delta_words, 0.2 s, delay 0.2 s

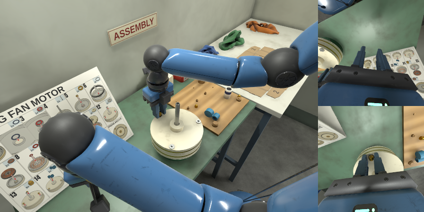R -16 496 466, 0 100 1, 79 -1 62, 21. L -150 442 192, -4 99 14, -96 0 -27, 34. Base. Camera 618, -2 71 71, 100 3 0

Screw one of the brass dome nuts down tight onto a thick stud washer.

R right 0 tipaway 0 close 21 L right 0 B500500500
